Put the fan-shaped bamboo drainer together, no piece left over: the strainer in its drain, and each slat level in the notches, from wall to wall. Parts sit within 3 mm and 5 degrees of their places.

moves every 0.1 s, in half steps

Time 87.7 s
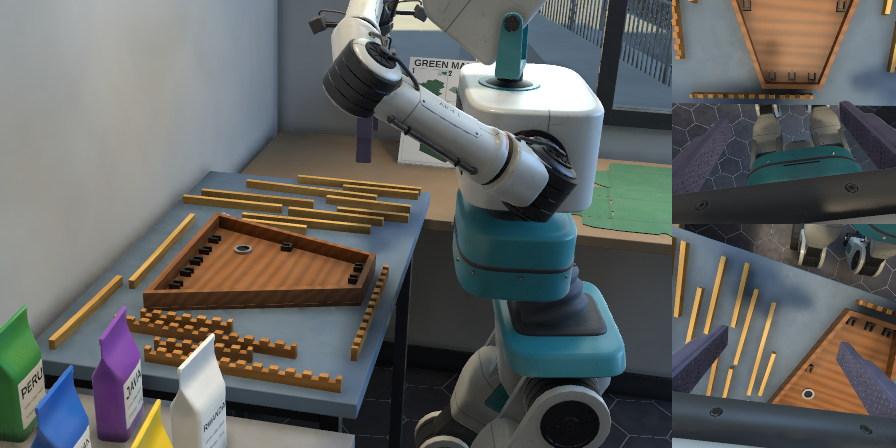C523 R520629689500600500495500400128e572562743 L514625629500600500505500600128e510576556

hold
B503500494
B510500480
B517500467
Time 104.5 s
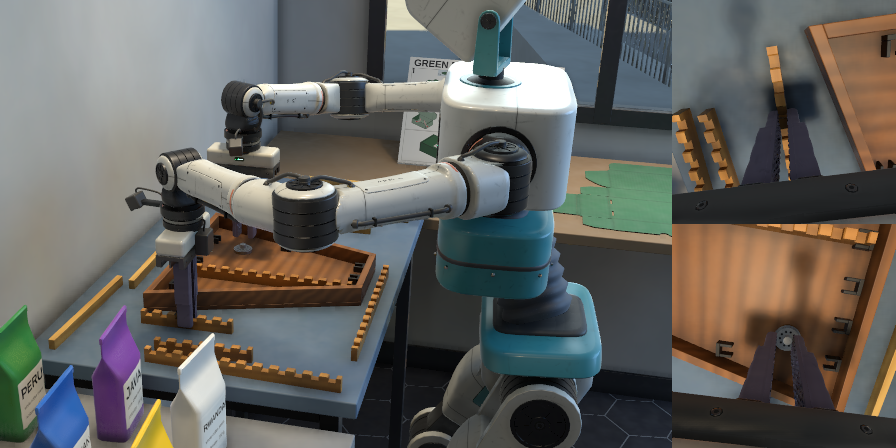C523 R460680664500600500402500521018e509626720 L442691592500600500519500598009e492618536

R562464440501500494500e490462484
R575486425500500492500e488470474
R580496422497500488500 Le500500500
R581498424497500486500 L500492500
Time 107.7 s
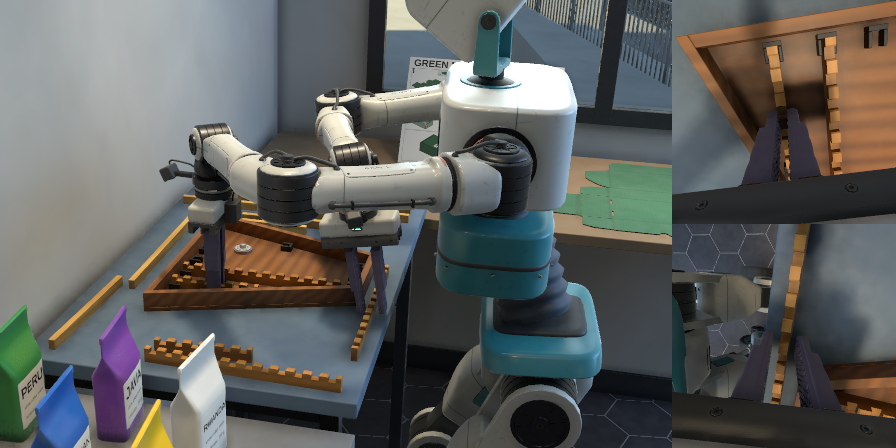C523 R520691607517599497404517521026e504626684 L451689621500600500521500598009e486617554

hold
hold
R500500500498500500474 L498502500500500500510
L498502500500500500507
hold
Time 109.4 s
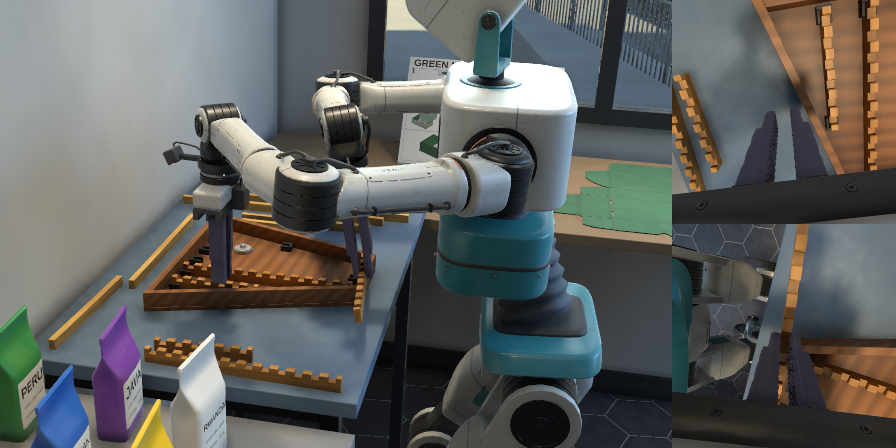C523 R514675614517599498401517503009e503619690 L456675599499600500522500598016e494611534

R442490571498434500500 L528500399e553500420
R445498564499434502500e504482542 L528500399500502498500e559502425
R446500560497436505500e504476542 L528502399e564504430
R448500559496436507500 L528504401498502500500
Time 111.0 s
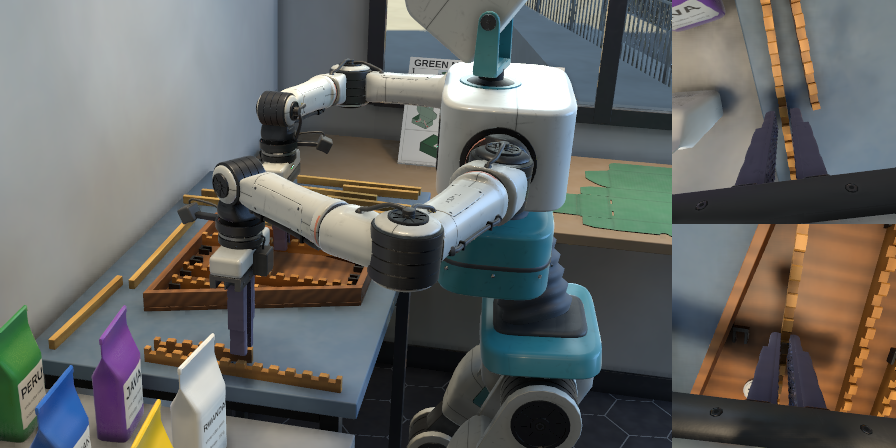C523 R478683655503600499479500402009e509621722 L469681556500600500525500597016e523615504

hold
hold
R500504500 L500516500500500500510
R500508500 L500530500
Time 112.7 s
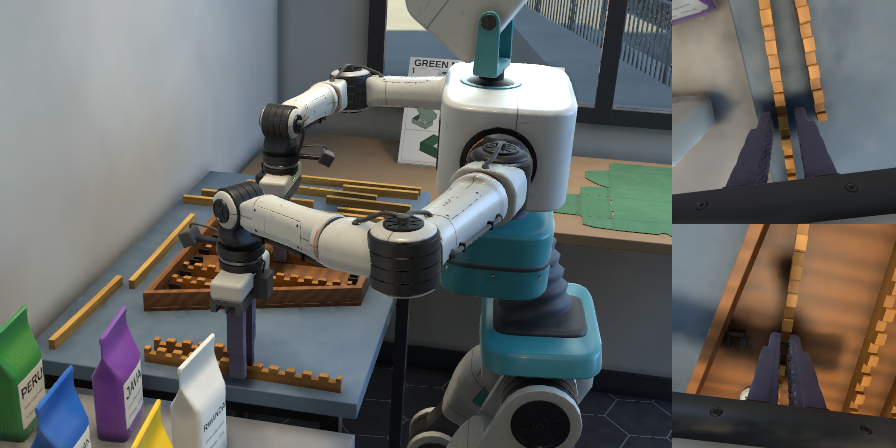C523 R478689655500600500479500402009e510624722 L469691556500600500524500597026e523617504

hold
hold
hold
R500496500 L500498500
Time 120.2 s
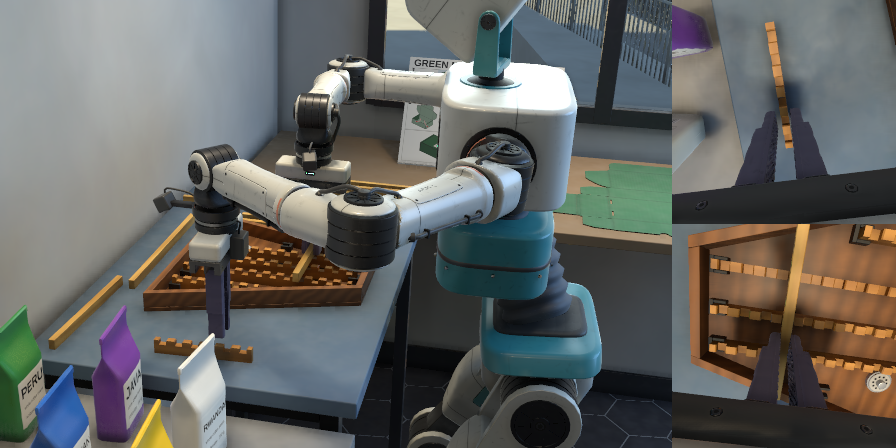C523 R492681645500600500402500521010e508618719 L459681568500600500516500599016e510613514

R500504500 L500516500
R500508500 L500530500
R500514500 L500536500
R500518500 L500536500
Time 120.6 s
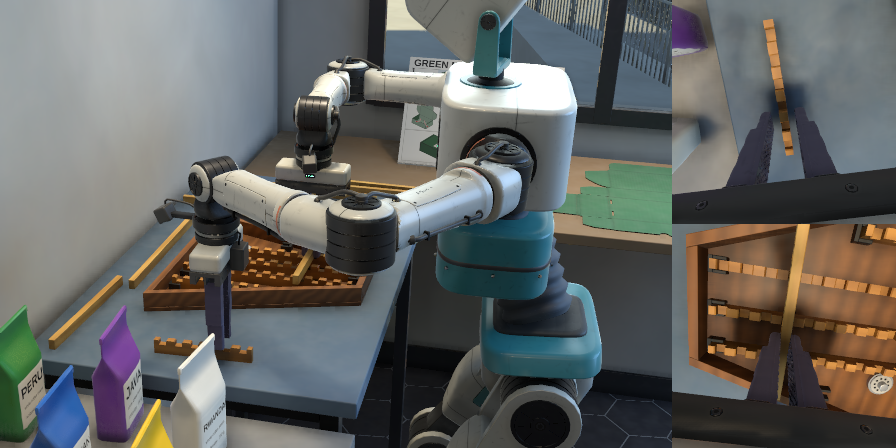C523 R492683645500600500402500521010e508619719 L459687568500600500516500599026e510615514

R500516500 L498526500
R500512500 L500516500
R500506500 L500508500
hold
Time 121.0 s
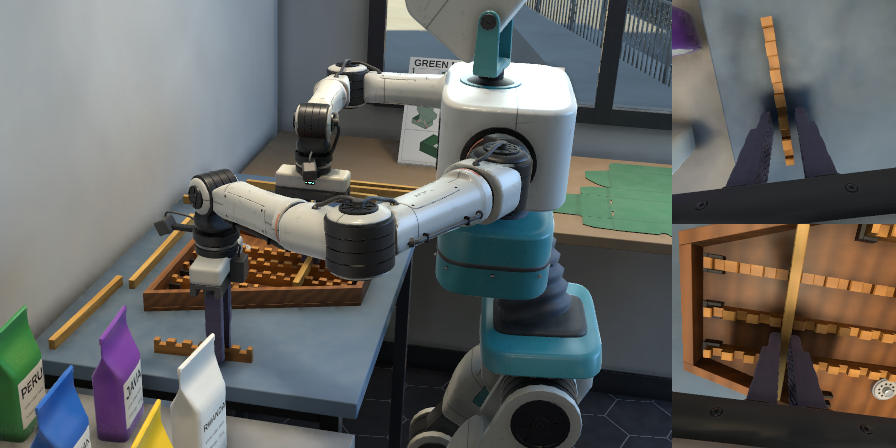C523 R492685645500600500402500521010e508620719 L459691568500600500516500599026e510617514

hold
hold
R500500500500500500510 L500500500500500500474
R500500500500500500506
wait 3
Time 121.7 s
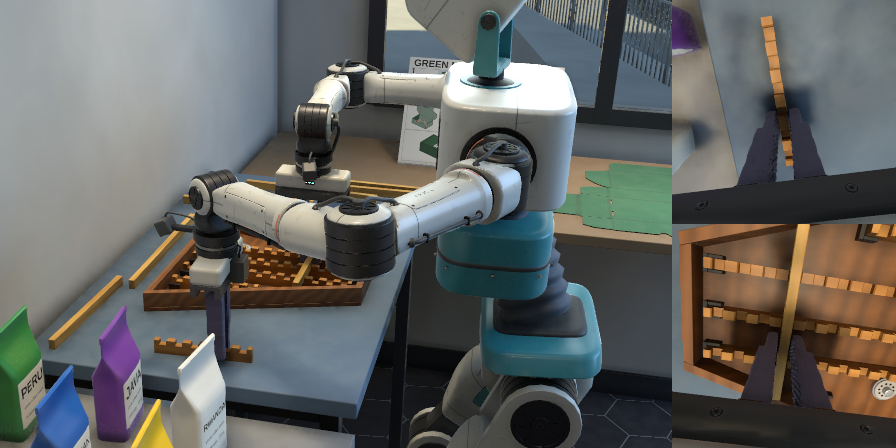C523 R492685645500600500402500521016e508620719 L459691568500600500516500599009e510617514

hold
R500494500 L500492500
R500480500 L500476500
R501464512500504500500 L502454510
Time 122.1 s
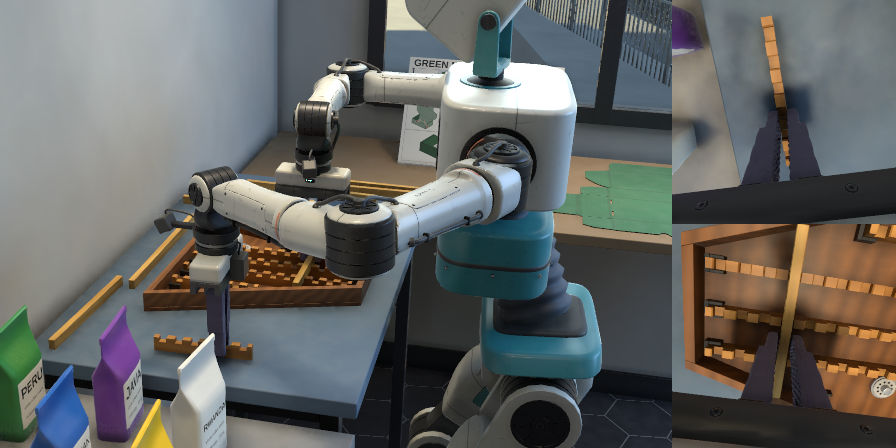C523 R492683645500600500402500521016e508619719 L459689568500600500516500599009e510616514

R502452534500514500500 L503432524
R502456563500524500500 L503432551
R502474588500534500500 L506452581
R503492600500542498500 L509474601500500498500
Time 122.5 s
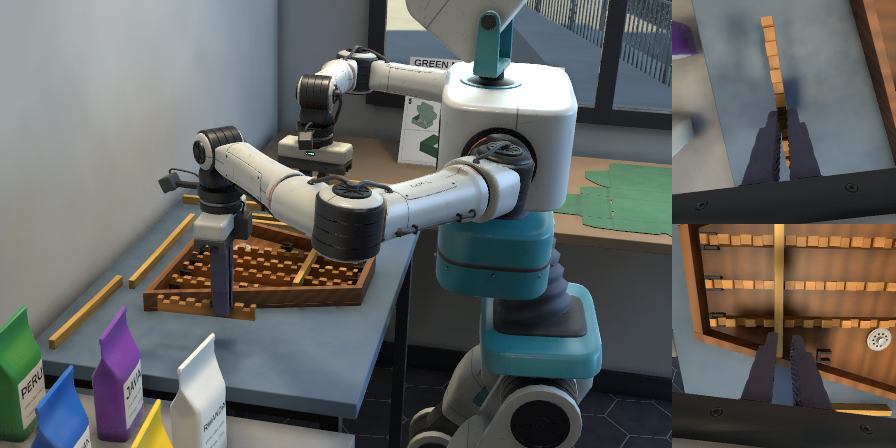C523 R493675658499600500407499537016e513615730 L460676579500600500516500599009e505612519

R502498604500546498500 L510490606499502496500e446486568
R504500604501550498500 L510496606499502496500e448488576
R504502604502552500500 L510500606501502496500e452492583
R504502604502552500500 L510502606501502496500e458496584
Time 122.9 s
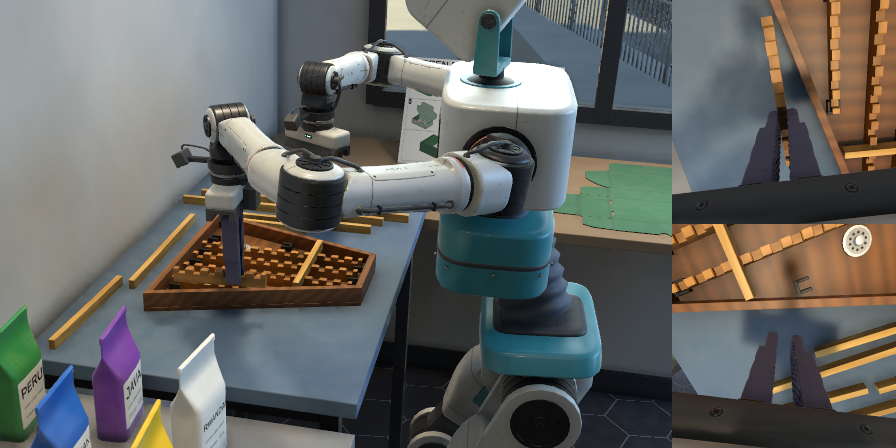C523 R493675678500600499424500565016e528616748 L462674600503600499517501599009e493609536

R504498604502552500500 L510500606e464496584
R503500602500554500500 L510500606501502498500
R503502602500554500500 L510500606
R502500604502554500500 L508500607500502498500
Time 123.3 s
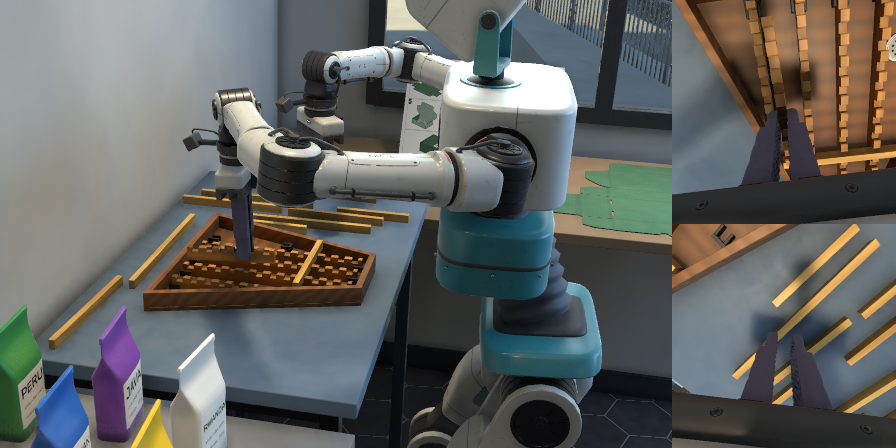C523 R494675704500600499461501592016e545616760 L464674626506600499519500598009e486609556

R502498604502552500500 L508500607
R502500604502550500500 L510500606502502500500
R502500604502548500500 L510500606
R503502602500544500500 L508504605
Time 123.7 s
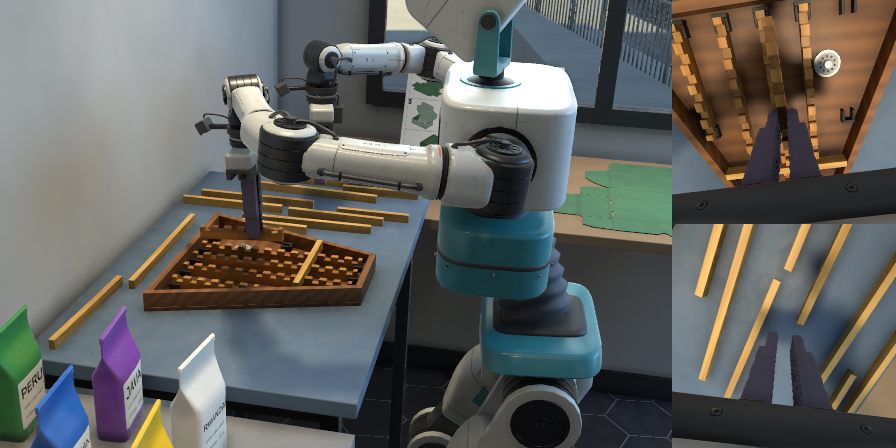C523 R495675727500600500500500600016e559617765 L466674650507600498520500598009e485609580

R504508598500540500500 L507508601500502500500
R503516583502532500500 L508518586
R500522564502522500500 L504530563
R499524541502512500500 L500534535
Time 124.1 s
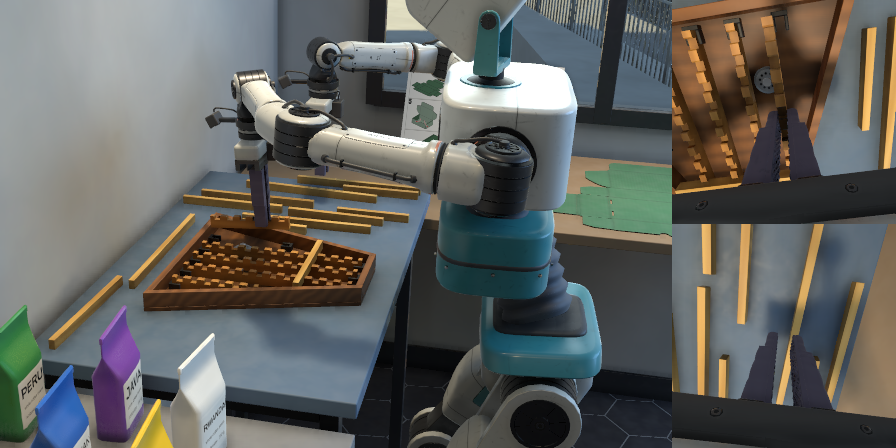C523 R495678745500600499524500597016e567618767 L468678669508600498521501598009e489612600

R501522520 L499528515
R501514506 L499518502
R500506500500500502500
hold
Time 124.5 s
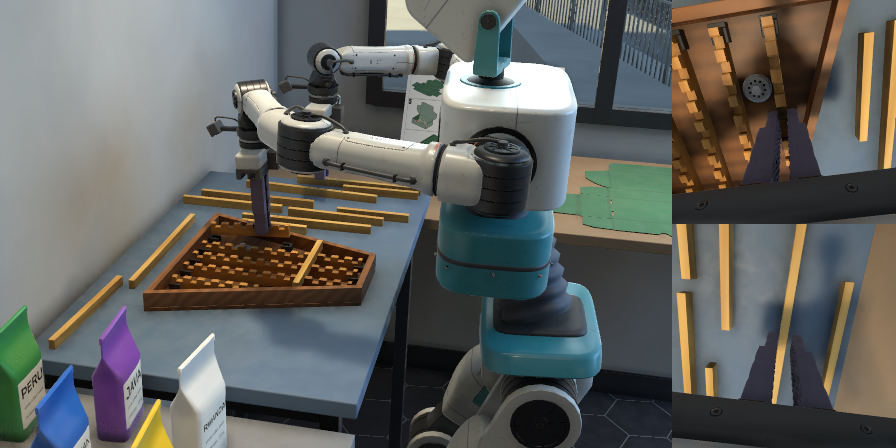C523 R495681748500600500526500596016e568618767 L468683671507600498521500598009e490614602

hold
R500516500500500500510 L500504500
R500532500 L500508498
R500540500e498500500 L500514498
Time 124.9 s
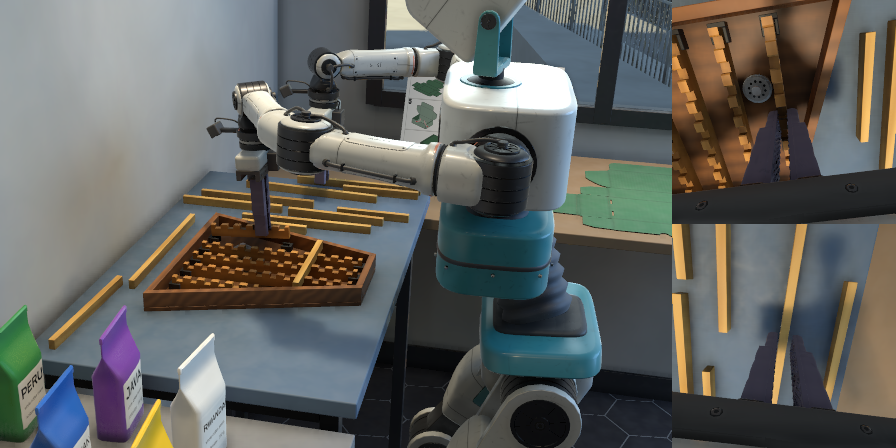C523 R496684748500600500526500596016e568619767 L468683671507600498521500598009e490615601

R500538500 L500516500
R498526499 L498512500
R500516500 L496508501500500502500
R500508500 L498510500501500506500
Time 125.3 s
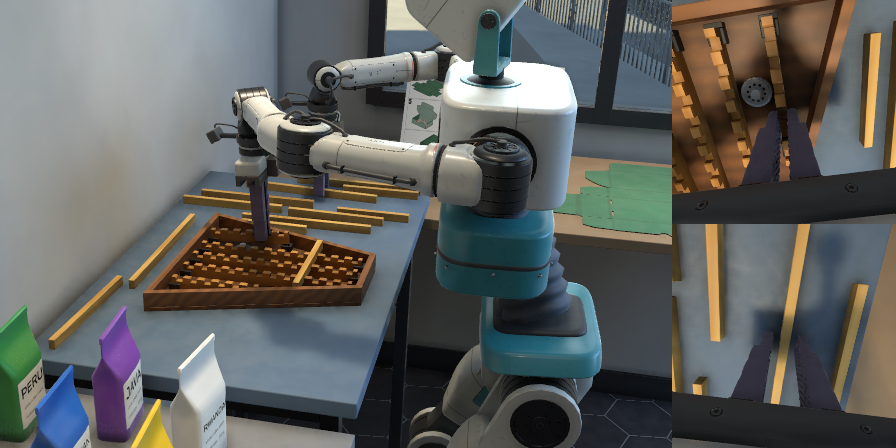C523 R495691748500600500526500596026e568619767 L468686671507600498521500598009e490616601

L498514500502500510500
L498514500502500508500
L498510499501500506500
hold
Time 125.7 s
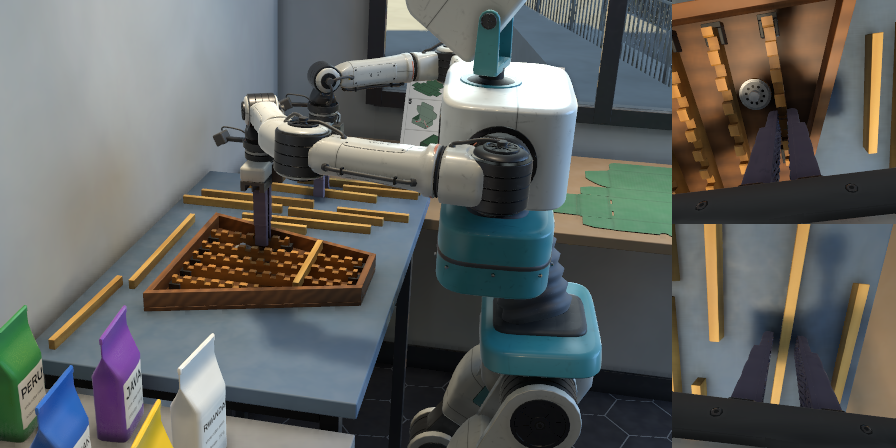C523 R495691748500600500526500596026e568619767 L468689671500600500521500598009e489616599

hold
hold
R500500500500500500474 L498502500500500500510
L498502500500500500507
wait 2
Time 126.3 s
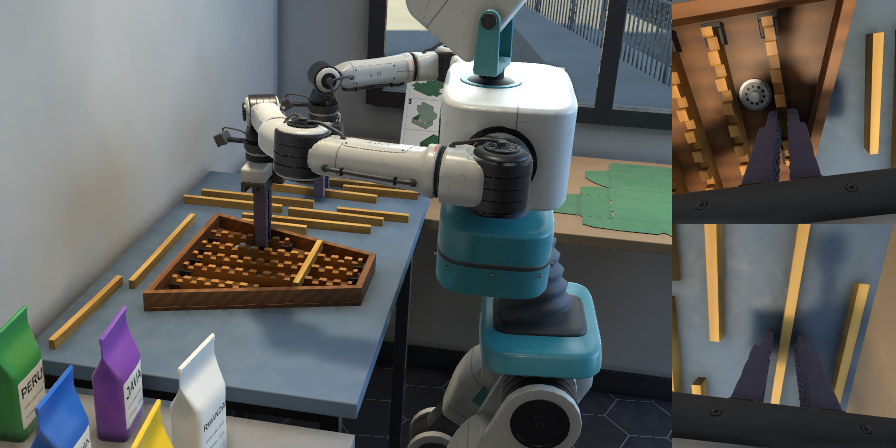C523 R495691748500600500526500596020e568619767 L468689671500600500521500598014e489616599

hold
hold
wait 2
R500492500 L500490500
R500478500 L500474500
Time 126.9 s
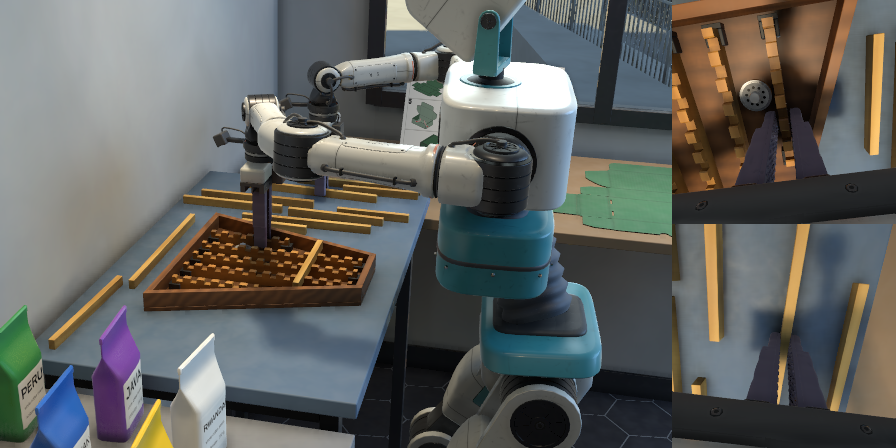C523 R495691748500600500526500596010e568619767 L468688671500600500521500598016e489616599

R496456493 L508454492500498500500
R489432478500498500500 L524434478500496500500
R477430452500488500500 L545440457500490500500
R465450428501474498500 L567464435500484500500
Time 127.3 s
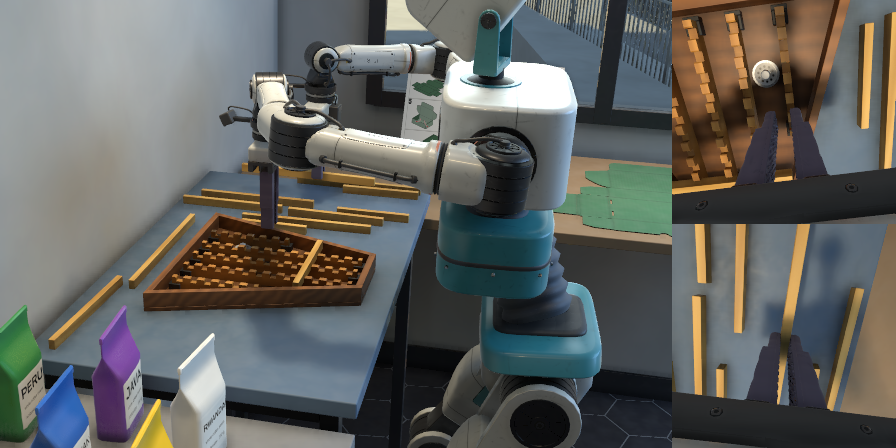C523 R493678743499600500523500597010e564617767 L473676666500600500517500599016e487609592

R455474410501462498500 L579488424500482500500e486478415
R449490405500454500500e418494472 L582498421500480498500
R451498405498452500500e422494465 L576504429500482498500
R451500405499450502500e421498461 L564508440498486499500
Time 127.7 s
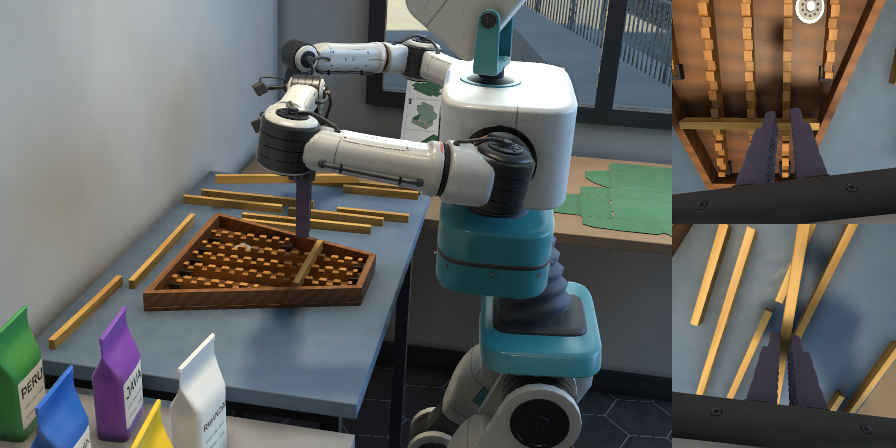C523 R482675722501600500490500599010e546616760 L490675650499600501504499600016e485605574

R451500405499446502500e424498454 L547510456497490497500
R451500405498444500500 L527512475499494496500
R451500405500446500500 L514512489
R451500405500446502500
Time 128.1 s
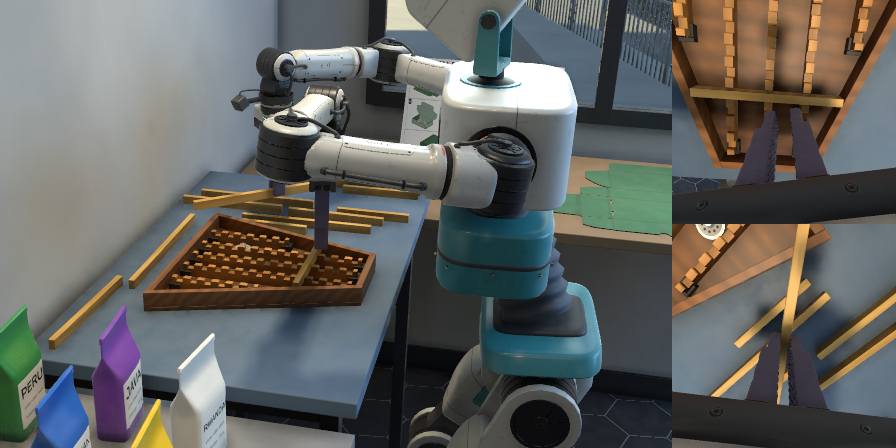C523 R473675704501600500455500589010e528616749 L497677643500600501499499600016e485606569

R451500405499444502500 L502502500
R451500405499444502500
R451500405500446500500
R451500405500450500500
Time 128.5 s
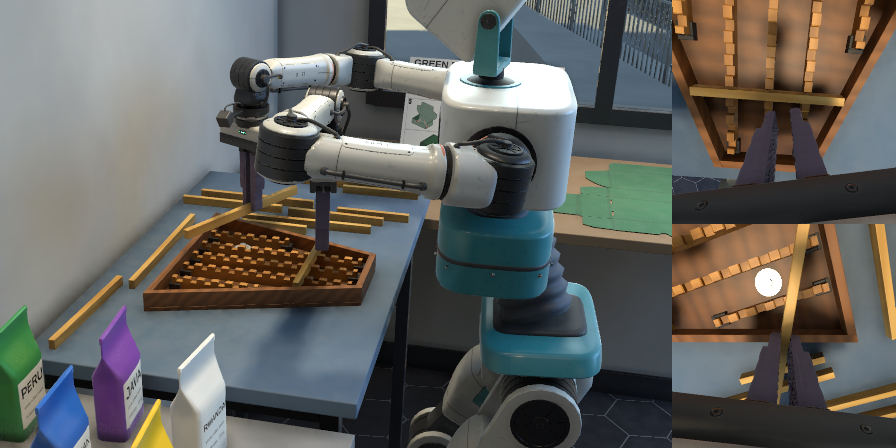C523 R461675680501600501419500558010e514615731 L497677643500600500499500600016e485606569

R451502405499452502500
R454504408499456502500
R459510419499464502500 L500500500
R467518436499472502500
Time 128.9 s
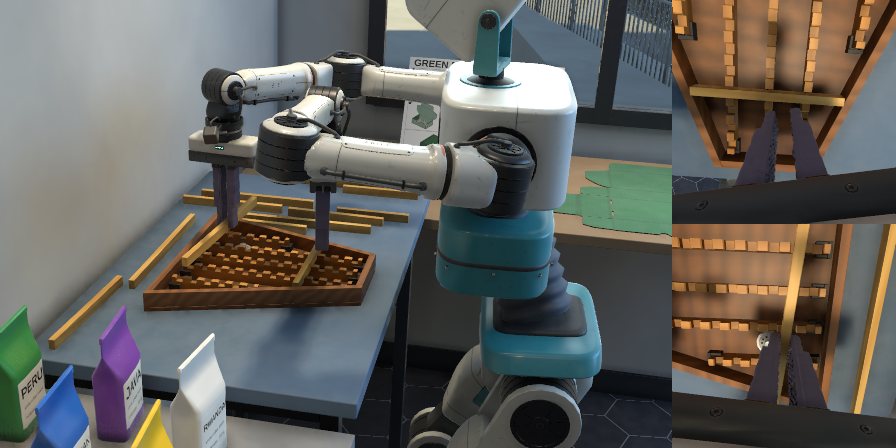C523 R451676660501600500404501529010e505615711 L497677643500600500499500600016e485606569

R479524462500482502500
R491524486
R497516497
R500506502498500500500
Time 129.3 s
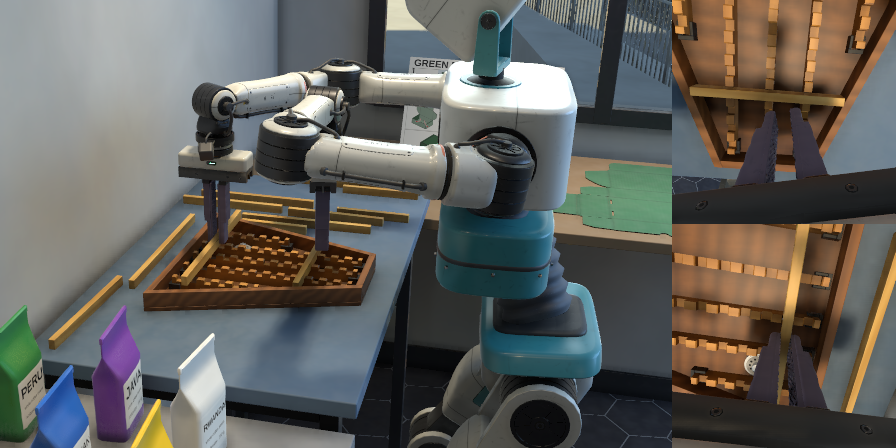C523 R448681654500600500402500521010e504617704 L497677643500600500499500600016e485606569

R500500502
hold
hold
R500504500
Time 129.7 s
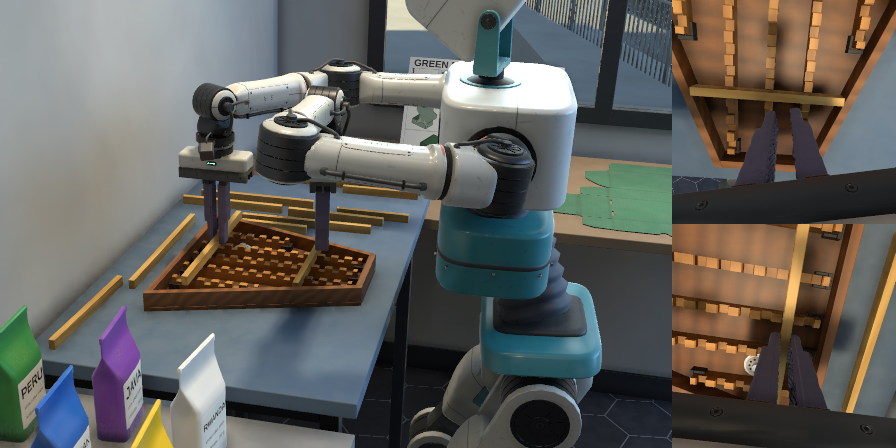C523 R448681655500600500402500521010e504617705 L497677643500600500499500600016e485606569

R499510502
R499514502
R500518500
R500516500
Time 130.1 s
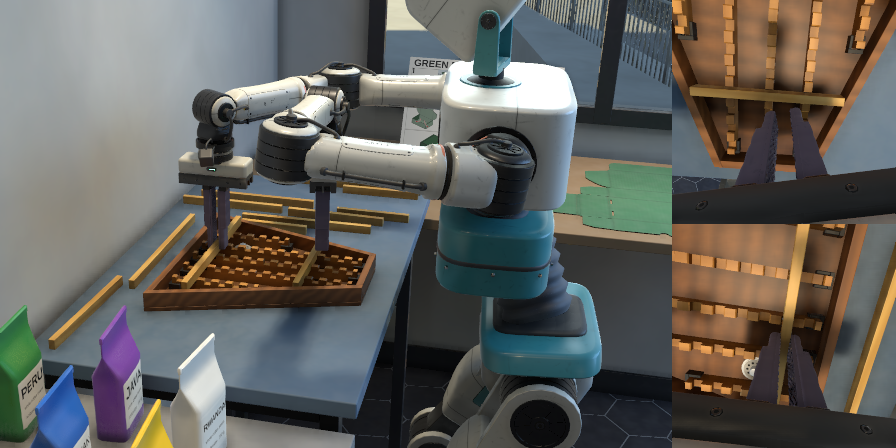C523 R448684655500600500402500521010e504618705 L497677643500600500499500600016e485606569

R500512500
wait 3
R500500500500500500510 L500500500500500500506
R500500500500500500506
hold
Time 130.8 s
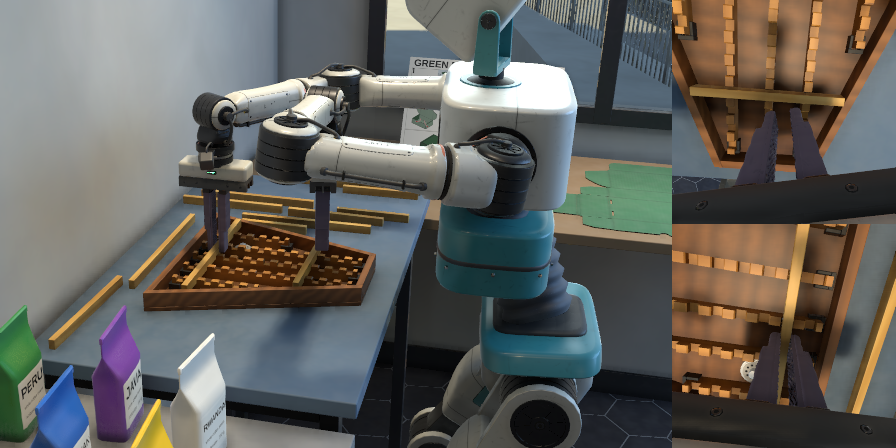C523 R448685655500600500402500521010e504619705 L497677643500600500499500600016e485606569

hold
hold
hold
R500492500
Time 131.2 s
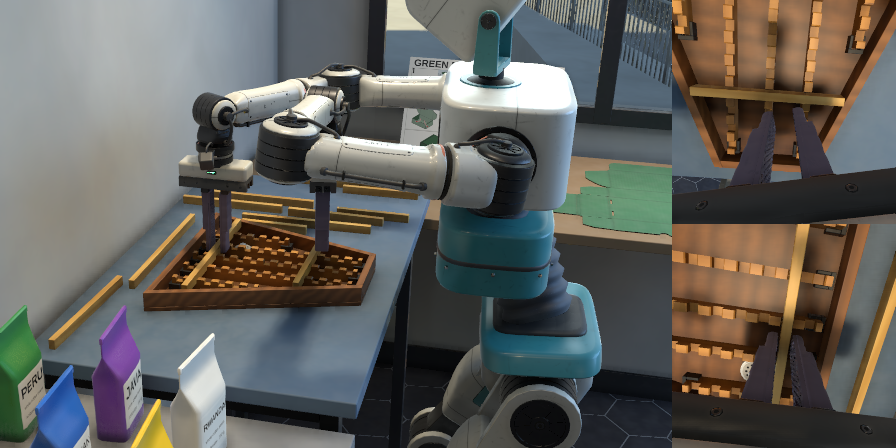C523 R448685655500600500402500521016e504619705 L497677643500600500499500600022e485606569

R500478500
R511462512500504500500
R526452533500514500500
R540458556500524500500
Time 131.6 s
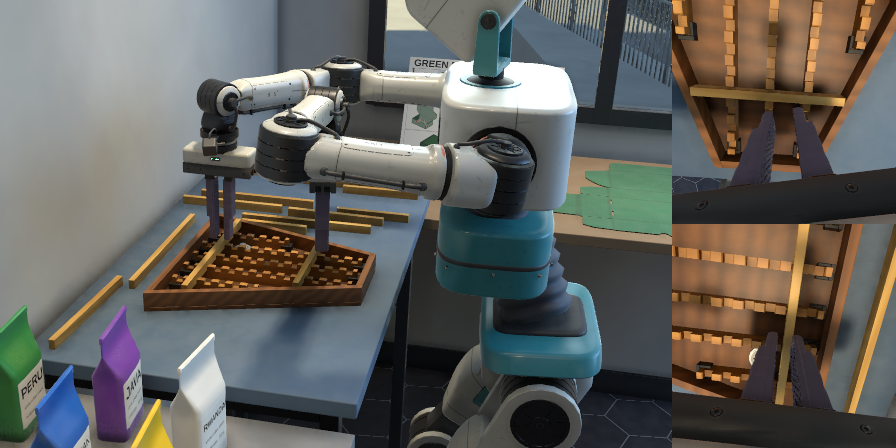C523 R450678658500600500403500525016e505616710 L497677643500600500499500600022e484606569

R554478576500530500500
R565494586500536498500
R567498587500540498500
R565500587500544498500 L495500503
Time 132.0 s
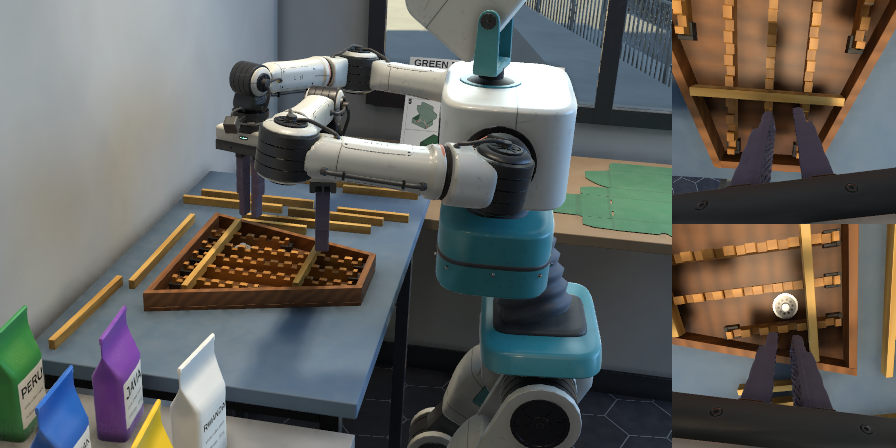C523 R462675673499600500411499546016e514615732 L497677643500600500499500600022e485606569

R565502587500546498500 L484500512
R565502587501546498500 L469500524
R565502587501546498500 L449500538
R565502587500546498500 L434498550
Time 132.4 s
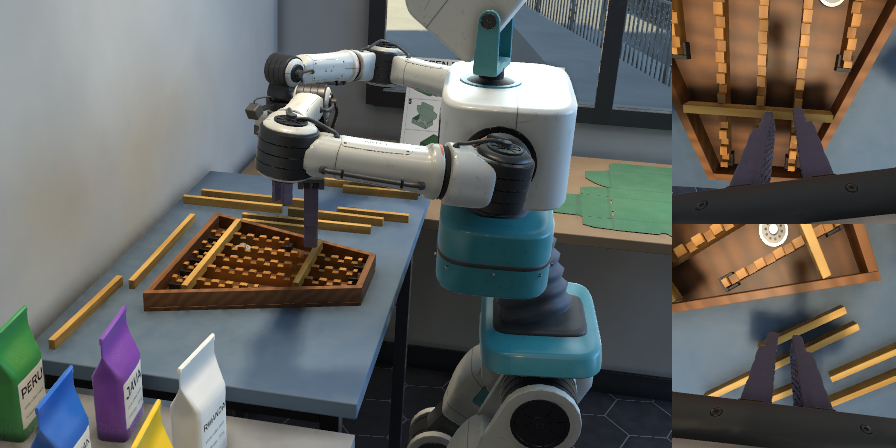C523 R478675695499600500436499577016e530616750 L490677648501600500499500600022e484607573

R566500589500546498500e587496564 L427498558
R565500587500546498500e589496555 L425500558
R565500586500544498500e593500548 L427500556
R565502586501540498500e595502539 L436500550
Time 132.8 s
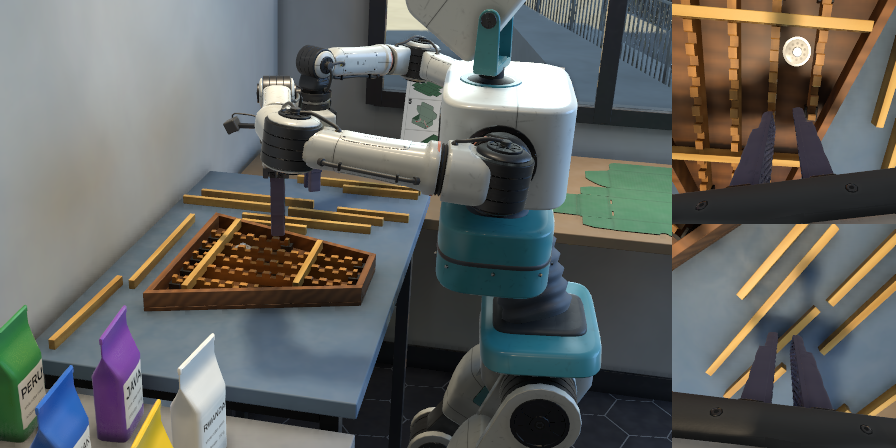C523 R493675714499600500466500594016e550616762 L474677661501600500499500600022e486608587

R563502584501538498500e595500529 L448500541
R556502575500532498500e589500520 L464500529
R547504561500524498500e575500513 L475500518
R533508544501516498500 L486500509
